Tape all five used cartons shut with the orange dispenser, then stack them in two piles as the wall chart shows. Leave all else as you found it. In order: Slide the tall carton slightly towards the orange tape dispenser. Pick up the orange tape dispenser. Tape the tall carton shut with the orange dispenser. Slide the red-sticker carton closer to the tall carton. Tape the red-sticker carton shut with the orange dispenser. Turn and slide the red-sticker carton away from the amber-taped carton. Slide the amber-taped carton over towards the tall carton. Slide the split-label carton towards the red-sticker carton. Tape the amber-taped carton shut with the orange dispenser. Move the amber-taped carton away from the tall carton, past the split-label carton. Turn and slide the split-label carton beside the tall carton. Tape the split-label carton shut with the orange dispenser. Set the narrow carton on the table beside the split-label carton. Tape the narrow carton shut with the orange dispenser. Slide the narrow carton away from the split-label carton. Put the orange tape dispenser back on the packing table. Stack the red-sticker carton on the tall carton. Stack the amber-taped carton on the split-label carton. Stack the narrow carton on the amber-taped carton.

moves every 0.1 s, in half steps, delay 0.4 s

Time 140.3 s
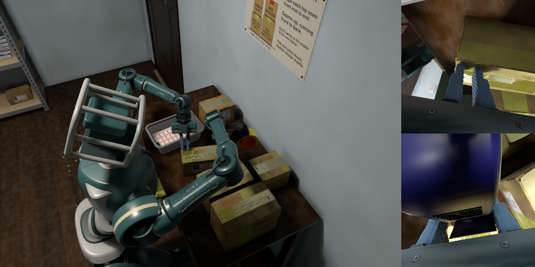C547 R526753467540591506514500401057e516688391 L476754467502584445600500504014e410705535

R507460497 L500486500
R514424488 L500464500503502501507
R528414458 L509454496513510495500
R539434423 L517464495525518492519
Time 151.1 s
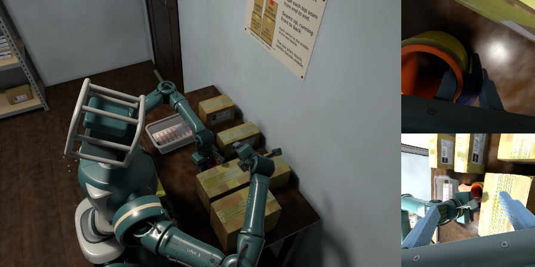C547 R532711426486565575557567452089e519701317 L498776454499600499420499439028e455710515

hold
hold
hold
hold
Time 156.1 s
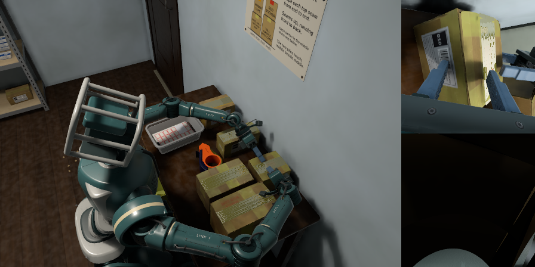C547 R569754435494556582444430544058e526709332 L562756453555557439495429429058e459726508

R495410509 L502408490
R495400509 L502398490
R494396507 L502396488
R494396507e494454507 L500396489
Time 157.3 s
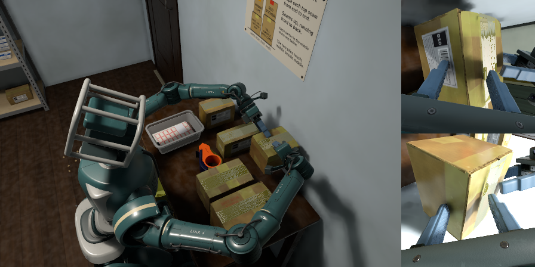C547 R567710431494557582444430545058e522689329 L560712449555557439495429429058e462702508

R441494416503496501500 L447494399
R439498415503496501500e449522419 L444498396
R440498412 L443498394497502499500
R438498413503494501500 L444498396497500499500
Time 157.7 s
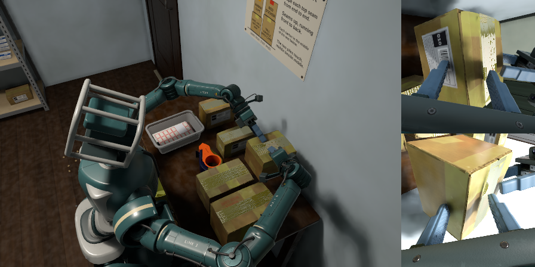C547 R558706416493557582445429544058e515690314 L551707434556557440496429429058e460697508

R441500414 L446500397
R444506422 L449502402
R447512429 L452508412496502500500
R460514450503496503500 L465512432
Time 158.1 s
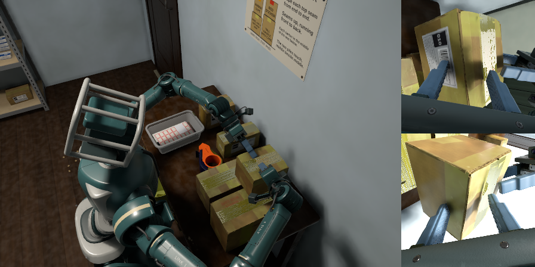C547 R546706397493557582444430543059e503696297 L539707415557557441497430429058e461689505

R472512468 L477512451
R482508488 L488506470
hold
hold
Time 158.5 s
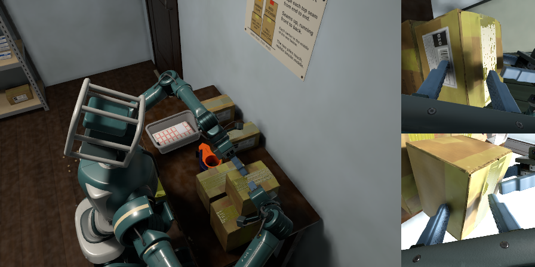C547 R537708381492556582443430543059e492705288 L530709399557557441497430429059e464683498

R495500509
R495502509 L501498491
R495510509503496501500 L501508491497500497500
R497520508 L501518491
R496526506503496501500 L502522488
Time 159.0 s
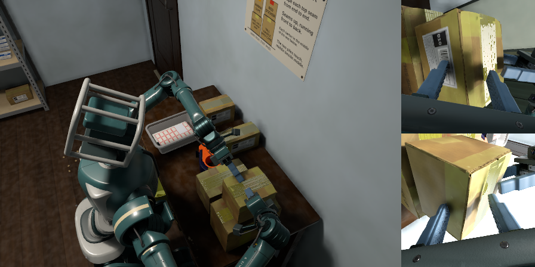C547 R536709378492556582443429543059e490707286 L528710396557557441497430429058e465683496

R494524507 L501520491
R494514507 L501512491
hold
R497502499 L497502499
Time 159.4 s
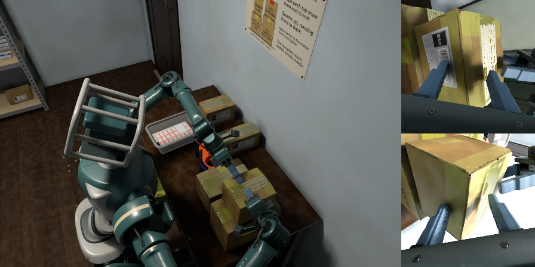C547 R536712378491557582443430542059e489707286 L529713396558557442498430429059e465684497

R501502491 L494502507
R503500492 L495500509
R502500495 L498498505498500501500
hold
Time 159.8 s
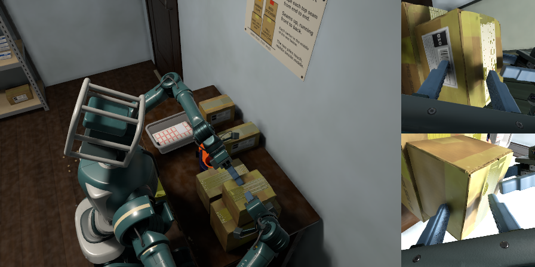C547 R536714378491556582443430542058e489708286 L528715396558557441497429429057e465685497

L500500500
R501498497 L498498505
R505490487 L488484524
R512480476 L480472552503500501505e464486539
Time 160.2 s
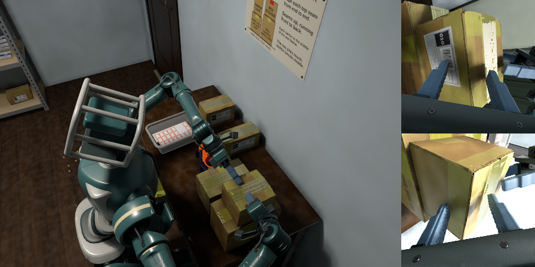C547 R536714377490556582443429541057e488708286 L528715397557556440497429430057e465686498

R516476470 L481486584509498505500e451490555
R514476470 L487510609513494510507e446502562
R509484481 L491528625516494513500e444512562
L492536631519494514506
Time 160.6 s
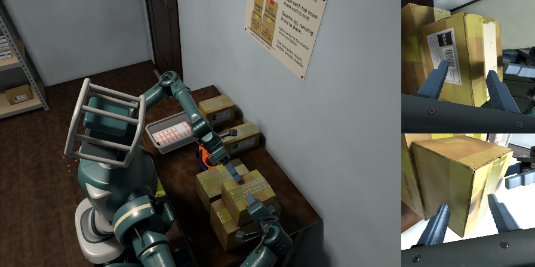C547 R537713375490555583443429541057e488708285 L526713401557556440497429430057e463686500

L491538634521492515500
L491538636521492515505
L491536636521492515500
L491536636520492516505
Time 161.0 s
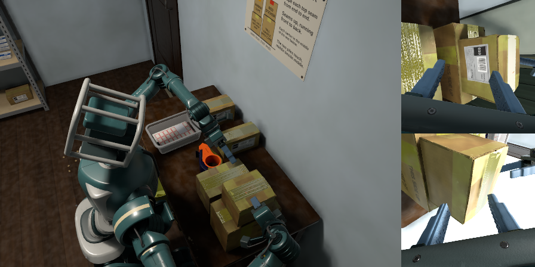C547 R540709370490555583443429541057e488708286 L524715424555565448504436424072e452685512

L491534634519492514500
L491534634519492514505e455510523
L491534634521492515500e461502516
L491534636521492515506
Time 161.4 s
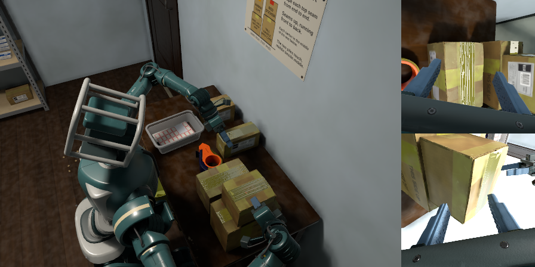C547 R540709370490555583443429541057e488708286 L521724456550579463516450415084e438691524

L491534636521492513500
L491534634521492513505
L491534634521492515500
L491534634521492515505
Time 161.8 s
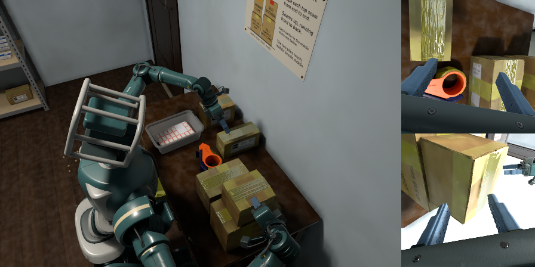C547 R540709370490556583443429541057e489708286 L520730480544587476524463410093e431692528

L490534636521492513500
L491534636521492513506e500502500
L491532634521492513500
L491528625519492514500
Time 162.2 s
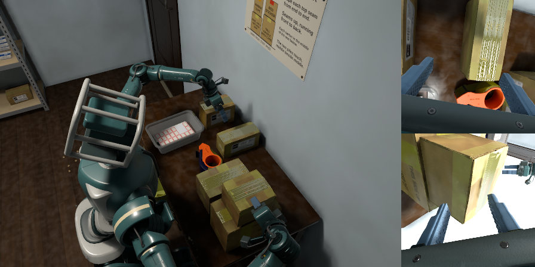C547 R540709370490556583443429541057e489708286 L518737508535593491532479408104e426695530

L494518578513496510500
L499506529
hold
hold
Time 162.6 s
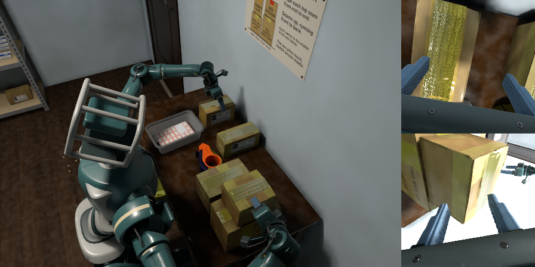C547 R540709370490556583443429541057e489708286 L516745540525597508539497408110e427696530

hold
hold
L502498499
hold
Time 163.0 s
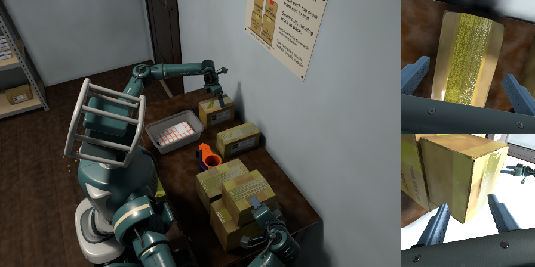C547 R540709370490556583443429541057e489708286 L515746544523597510540500408110e428697530

L502500499
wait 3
L499522503500498500500
L497542503
L497552503
L498548501
L500548500
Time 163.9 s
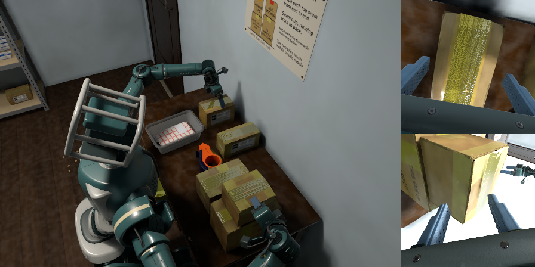C547 R540709370490556583443429541057e489708286 L516747544523597510540500408110e428697530

L501542502
L500526500
L500510500
hold
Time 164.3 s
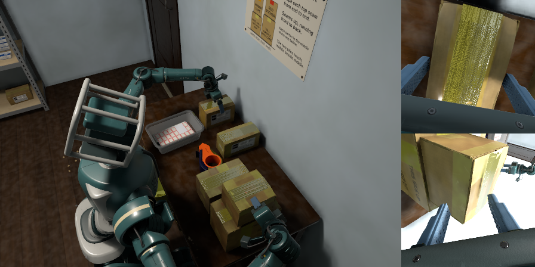C547 R540709370490556583443429541057e489708286 L515756544523597510540500409110e428700531

L498500501500500500485
hold
L500498500
hold
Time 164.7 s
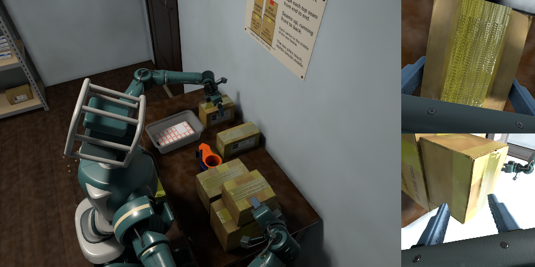C547 R540709370490556583443429541057e489708286 L515761544523597511540500409110e428703531

hold
hold
L500468500500500500496
L500434500
L502400499
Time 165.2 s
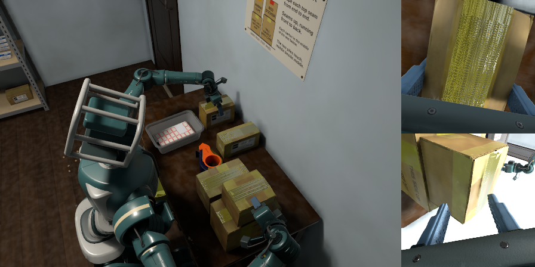C547 R540709370490556583443429541057e489708286 L515761544523597510540500409098e428703531

L502388499e504452490
L502378499
L502380495
L502400473
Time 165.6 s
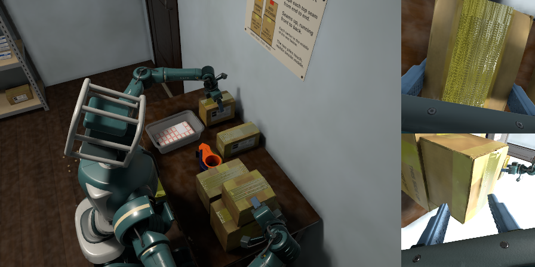C547 R540709370490556583443429541057e489708286 L515752544523597510541500409098e428700531

L502426447
L503458414
L504484390
L503498377
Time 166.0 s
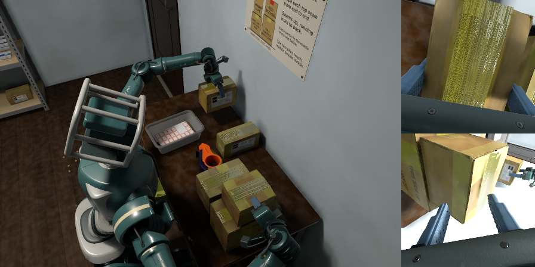C547 R540709370490556583443429541057e489708286 L515727543523597510540500409098e429691528

L504500375e518482486
L504500375e522474480
L503500373500498500500
L503500373
